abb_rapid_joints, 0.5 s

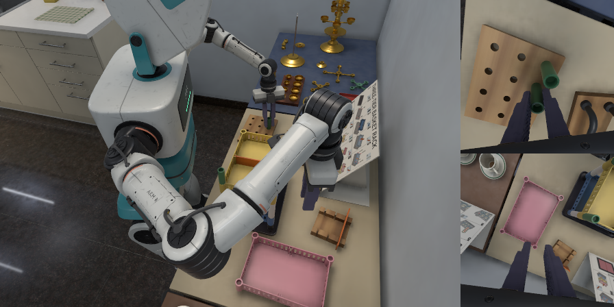R joints 112 53 -88 96 -74 108 -135, 450 -290 382, 0 0 -100, 0 100 0, 24. L joints 60 72 -84 101 86 -62 -52, 413 352 48, 5 -20 -98, 98 19 1, 20. Torso joints 380. Base. Camera 316 -692 969, -6 68 -73, 100 3 -5
T_ROB_R: MoveAbsJ [112.2,53.3,-87.8,95.6,-74.2,108.2,-134.6], vmax, fine, tool0;
T_ROB_R: g_MoveTo 23.7;
T_ROB_L: MoveAbsJ [60.0,72.0,-83.7,100.7,86.1,-62.1,-52.3], vmax, fine, tool0;
T_ROB_L: g_MoveTo 20.0;
Set_torso [379.6];
Set_base [0.0,0.0,0.0];

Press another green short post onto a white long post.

T_ROB_L: MoveAbsJ [62.1,73.2,-82.0,103.4,87.0,-65.6,-50.9], vmax, fine, tool0;
T_ROB_L: g_MoveTo 0.5;
